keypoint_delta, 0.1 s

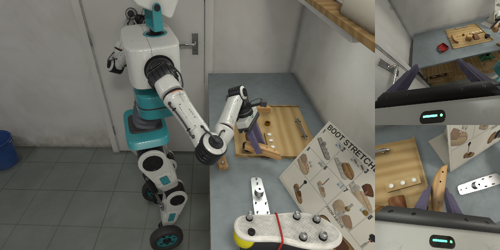R 280 754 827, 41 88 -22, -48 0 -88, 41. L -115 521 1485, 80 59 -11, -15 2 -99, 128. Base. Camera 843, -2 60 80, 100 4 0

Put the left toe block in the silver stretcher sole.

R491500470474500448506500521 L500500500 B500500500
